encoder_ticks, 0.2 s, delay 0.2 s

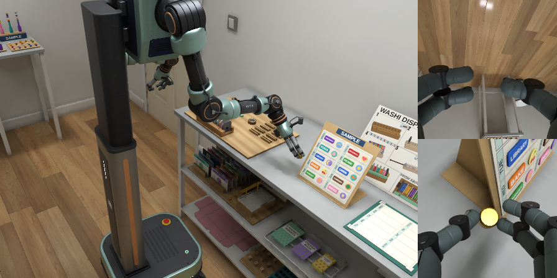R joints 9 -1 73 -39 -65 140, 536 -364 93, 32 -56 -76, -67 -70 23, 21, tips 0 -17 147, 12 25 147, -12 18 147. L joints -22 23 107 -2 -98 20, 254 437 101, -19 42 -89, -96 -25 9, 26, tips 0 22 130, 12 -21 131, -12 -21 130. Torso joints 904. Base. Camera -451 -1199 943, 46 70 -55, 85 -52 4
2155,2042,2881,1609,1303,3642,21,0,-17,147,12,25,147,-12,18,147,1799,2309,3269,2020,928,2271,26,0,22,130,12,-21,131,-12,-21,130,904,0,0,2048

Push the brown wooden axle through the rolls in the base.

2154,2042,2882,1609,1303,3641,17,0,-15,146,12,24,146,-12,15,146,1950,2167,3179,1975,934,2174,26,0,22,130,12,-21,131,-12,-21,130,905,0,0,2048
